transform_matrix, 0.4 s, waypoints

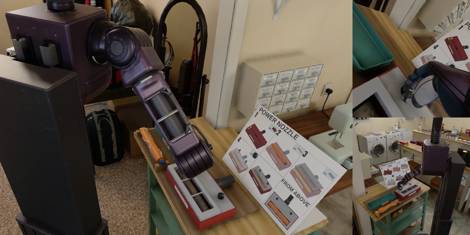R 322 -313 72, 0 -1 -100, 90 -43 0, 17, tips 12 24 104, 20 53 106, 5 53 105, -8 34 51, -18 34 47. Base. Camera -481 -496 854, 78 29 -56, 37 -93 4
matrix: 0.434 0.901 0.002 0.322 0.901 -0.434 -0.008 -0.313 -0.007 0.005 -1.000 0.072; gripper: 0.017; thumb: 0.012 0.024 0.104; index: 0.020 0.053 0.106; middle: 0.005 0.053 0.105; ring: -0.008 0.034 0.051; little: -0.018 0.034 0.047
base: 0.000 0.000 0.000

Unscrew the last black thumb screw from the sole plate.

matrix: -0.379 0.925 0.002 0.321 0.925 0.379 0.006 -0.312 0.005 0.004 -1.000 0.070; gripper: 0.002; thumb: 0.015 0.040 0.099; index: 0.019 0.044 0.103; middle: 0.005 0.045 0.102; ring: -0.008 0.035 0.048; little: -0.018 0.035 0.044
